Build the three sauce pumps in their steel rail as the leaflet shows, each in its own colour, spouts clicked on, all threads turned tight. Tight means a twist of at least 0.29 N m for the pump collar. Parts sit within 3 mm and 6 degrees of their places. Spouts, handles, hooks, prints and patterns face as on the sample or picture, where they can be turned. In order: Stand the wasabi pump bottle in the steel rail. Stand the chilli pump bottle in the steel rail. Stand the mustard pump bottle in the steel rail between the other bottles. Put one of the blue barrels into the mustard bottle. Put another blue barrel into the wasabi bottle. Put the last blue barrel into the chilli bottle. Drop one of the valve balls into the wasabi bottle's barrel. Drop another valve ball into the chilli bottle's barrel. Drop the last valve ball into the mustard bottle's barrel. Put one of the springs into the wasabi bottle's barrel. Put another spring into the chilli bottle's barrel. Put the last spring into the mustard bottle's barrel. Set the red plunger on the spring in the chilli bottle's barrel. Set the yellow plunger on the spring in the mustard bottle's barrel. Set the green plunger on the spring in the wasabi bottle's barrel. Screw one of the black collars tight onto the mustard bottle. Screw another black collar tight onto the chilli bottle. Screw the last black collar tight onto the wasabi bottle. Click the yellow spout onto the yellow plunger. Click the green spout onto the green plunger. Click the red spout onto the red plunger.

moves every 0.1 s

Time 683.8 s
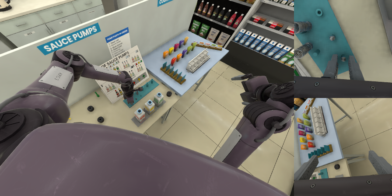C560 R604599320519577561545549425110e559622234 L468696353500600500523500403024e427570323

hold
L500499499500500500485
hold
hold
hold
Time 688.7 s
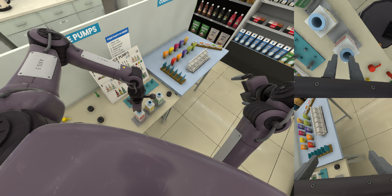C560 R604599320519577561545549425110e559622234 L487661323500600501497501400024e424553325

L491497537500488500500
L489503544500486500500e500497500
L489508545500486500500e503501501
L490513545500486500500e507507502
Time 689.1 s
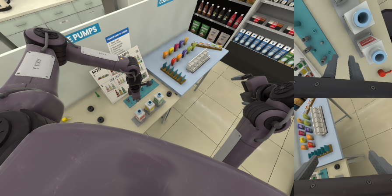C560 R604600320519577561545549425110e559622234 L482663344500600500520500402024e423552324

L490519541500485500500
L491526536501485500500
L492534529501486500500
L495538520500486500500
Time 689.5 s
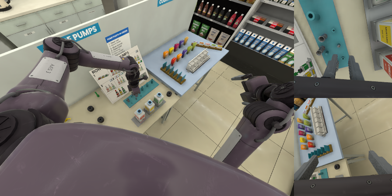C560 R604599320519577561545549425110e559622234 L478676359500600500541500409024e428560325

L497538512501487500500
L499531505501491500500
L499521501501494500500
L500510499501496500500
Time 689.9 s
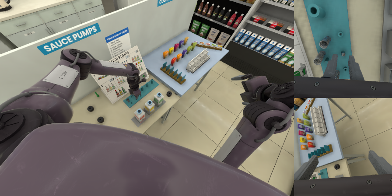C560 R604599319519577561545549425110e559622234 L477689362500600500553500415024e434570325

hold
hold
hold
L500505499
L499512498e510506500
